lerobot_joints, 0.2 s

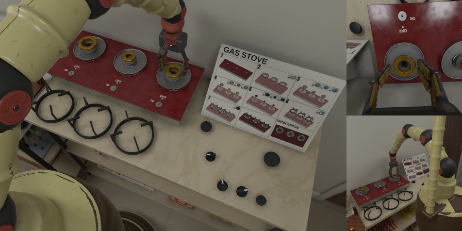R joints 5 46 28 62 0 44 -4, 742 -59 985, 0 0 -100, 1 100 0, 80. Torso joints 421. Base. Camera 111 -328 1790, 46 20 -87, 38 -92 -1
{"j1.pos": 4.8, "j2.pos": 45.7, "j3.pos": 27.6, "j4.pos": 62.2, "j5.pos": -0.1, "j6.pos": 44.1, "j7.pos": -4.2, "grip.pos": 61, "t1.pos": 420.9, "forward.pos": 0.0, "left.pos": 0.0, "turn_left.pos": 0.0}

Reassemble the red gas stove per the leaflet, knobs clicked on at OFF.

{"j1.pos": 4.8, "j2.pos": 45.5, "j3.pos": 27.6, "j4.pos": 62.3, "j5.pos": -0.1, "j6.pos": 44.0, "j7.pos": -4.2, "grip.pos": 61, "t1.pos": 420.9, "forward.pos": 0.0, "left.pos": 0.0, "turn_left.pos": 0.0}
